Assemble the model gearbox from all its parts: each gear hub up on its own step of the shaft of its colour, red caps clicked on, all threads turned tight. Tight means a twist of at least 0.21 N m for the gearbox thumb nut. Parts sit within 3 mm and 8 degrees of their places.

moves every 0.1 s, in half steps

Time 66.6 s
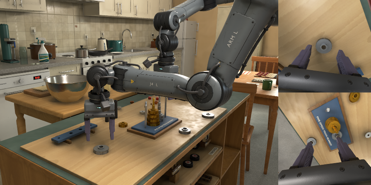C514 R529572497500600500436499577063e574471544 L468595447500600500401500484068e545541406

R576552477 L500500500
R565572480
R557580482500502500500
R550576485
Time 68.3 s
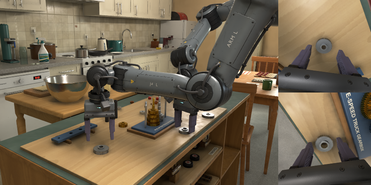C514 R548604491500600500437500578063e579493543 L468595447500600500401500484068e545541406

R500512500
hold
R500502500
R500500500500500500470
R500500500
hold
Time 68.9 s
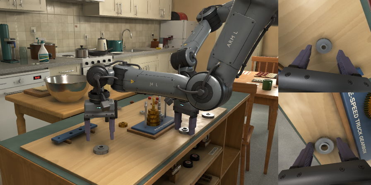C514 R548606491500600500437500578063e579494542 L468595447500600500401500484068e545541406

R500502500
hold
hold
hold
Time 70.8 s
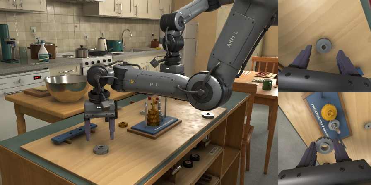C514 R533571508500600500436500577045e581470553 L468595448500600500401500484068e545541406

R465482540e497478501
R476490525
R488496512
hold
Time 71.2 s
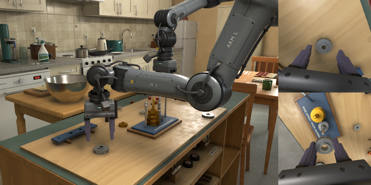C514 R528569514500600500436500577045e581467553 L468595447500600500401500484068e545542406

hold
hold
R495500497
R489502491
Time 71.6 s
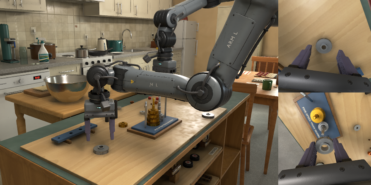C514 R527569514500600500436500577045e581467553 L468595448500600500401500484068e545542406

R482508483
R479520481
R483540485
R491556492 L500502500
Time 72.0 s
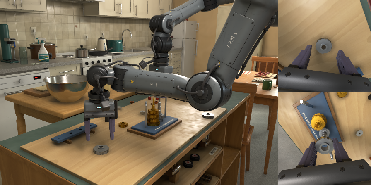C514 R524574510500600500436500577045e577471548 L468595447500600500401500484068e545542406

R495562497 L502508501
R497560501 L502516501
R500548500 L501528503
R500536500 L501536503
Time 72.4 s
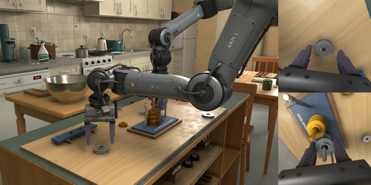C514 R523587510500600500436500577045e575479544 L468599448500600500401500484068e546542408

R500528500 L501536503
R500520500 L499532502
R500514500 L500522500500500500500
R499508502 L500510500
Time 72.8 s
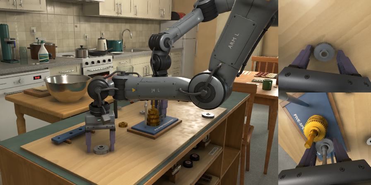C514 R523593510500600500436500577045e575482543 L469606448500600500401500484068e547542411

R500504500 L500504500
hold
hold
R500500500500500500510 L500500500500500500470
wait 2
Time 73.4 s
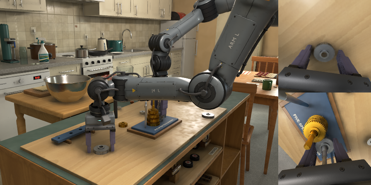C514 R523593510500600500436500577044e575482542 L469606448500600500401500484068e547542411

hold
hold
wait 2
R500502500
hold
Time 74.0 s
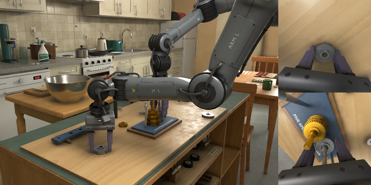C514 R523593510500600500436500577055e575482542 L469606448500600500401500484050e547542411

R500500500
hold
R500498500
R500486500 L500490500
R500468500 L500478500
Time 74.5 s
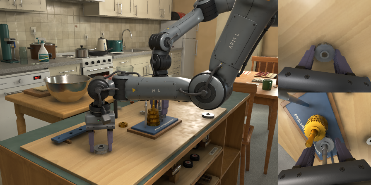C514 R523591510500600500436500577055e575482543 L469605448500600500401500484050e547542411

R499444502 L502464504500494500500
R500430500 L507458508500488500500
R500452500 L504470505
R498484499 L502490501e505502491
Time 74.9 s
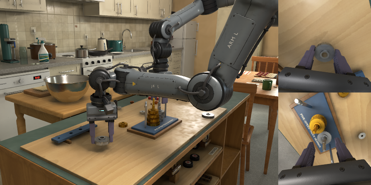C514 R523580510499600500436500577055e576474546 L470598449500600500402500479050e546542408

Le511504493
R500500500
Le510504494
hold
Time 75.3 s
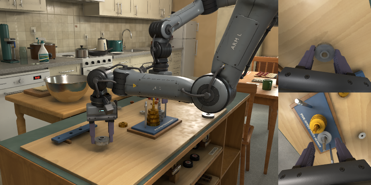C514 R523580510500600500436500577055e576474546 L470598449500600500402500479050e548543406

hold
hold
hold
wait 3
Le495496509
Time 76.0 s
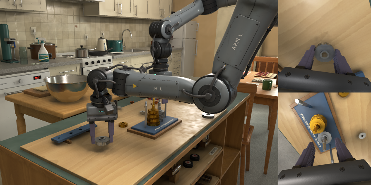C514 R523580510500600500436500577055e576474546 L470598449500600500402500479050e549543406

Le488494512
Le483492513
hold
Le475490511
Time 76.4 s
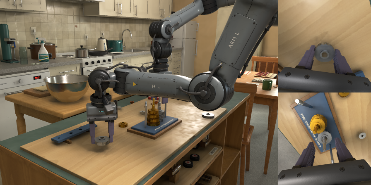C514 R523580510500600500436500577055e576474546 L470598449500600501402500479050e547542408

Le470490508
Le470488503
R506488501500500500519 L502494504498494499500e476486509
R517462507 L511482513500480500500e497500489
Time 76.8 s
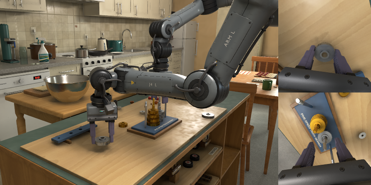C514 R524579510500600500436500576055e576474547 L470598449500600500403500477050e543540410

R533448519 L516474523500470500500e528514468
R563464527 L527478521500466500500e543518474
R580482537 L527476525502464501500e541514494
R589498543 L525476529502462501500e514486587
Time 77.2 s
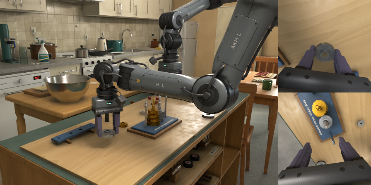C514 R536571516499600500436499577074e586468558 L475593454500600500411500454050e550543405

R590514541500502500500 L522478527500462500500
R586530539 L532474528502454501500
R586544539 L547472530502446504500
R583550540 L546470532501444505500
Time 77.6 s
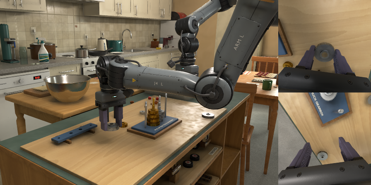C514 R555577525499600500436499577074e602470569 L479588459501600500424501435050e552542416

R583552540e566520529 L535472532501450503500
R582552538e567514528 L526478527500460500500
R580552537500502500500 L524478526500464500500
R577548535 L525478529500464500500
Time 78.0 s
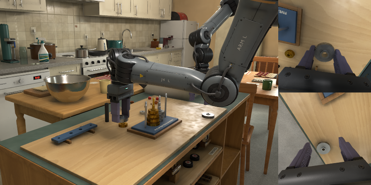C514 R574588533499600500437499577074e617475575 L486583466500600500450500413050e557542420

R566540529e571528514 L522476527500464500500
R547528523e558524508 L523478525500464500500
R529518514e538512506 L524478526500466500500
Re515506502 L522478527500466500500
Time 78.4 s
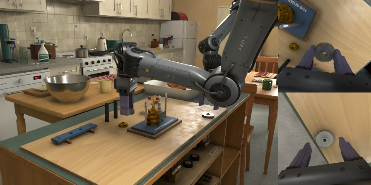C514 R585595538499600500437499578074e629479577 L491578471500600500476500403050e560542421

R500502500 L522478527500464500500e502502497
L523478525500464500500e501502494
L523476525500464500500
L523476528501464498500
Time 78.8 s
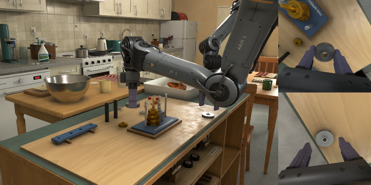C514 R585595538499600500437499578074e629479577 L496574477500600500504500400050e560542421

L523478528500464500500
L524478526500466500500
L523480525500466500500
L523486528500464500500
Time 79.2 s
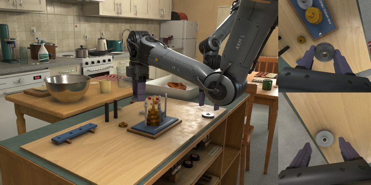C514 R585595538499600500437499578074e629479577 L501569483500600500531500405050e560542422

L525492529500464500500
L527496530500464500500
L527500530500464500500
L527502530500464500500
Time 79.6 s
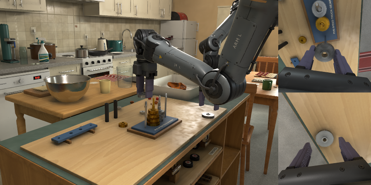C514 R585595538499600500437499578074e629479577 L507568490500600499556500417050e559541422

L527502530502464501500
L528500531502464501500
L528500531501464498500
L527500530501464498500
